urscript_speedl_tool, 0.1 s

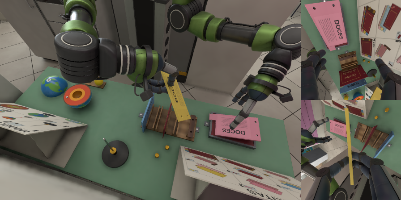R 42 339 277, 53 82 20, -83 56 -8, 1, tips 0 -10 145, 12 8 146, -12 8 147. L 285 459 253, -22 96 -18, -50 -27 -83, 121, tips 0 70 145, 12 -68 146, -12 -68 146. Base. Camera 653, -1 83 55, 100 1 0

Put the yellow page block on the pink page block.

speedl(in_tool([0.000, 0.000, 0.000, 0.00, 0.00, 0.00]), a=5) # right
rq_move(255) # right
set_thumb([0.000, 0.000, 0.000]) # right
set_index([0.000, 0.000, 0.000]) # right
set_middle([0.000, 0.000, 0.000]) # right
speedl(in_tool([0.114, -0.094, 0.123, 0.39, 0.47, -0.33]), a=5) # left
rq_move(11) # left
set_thumb([0.000, 0.000, 0.000]) # left
set_index([0.000, 0.000, 0.000]) # left
set_middle([0.000, 0.000, 0.000]) # left
set_base([0.000, 0.000, 0.00])
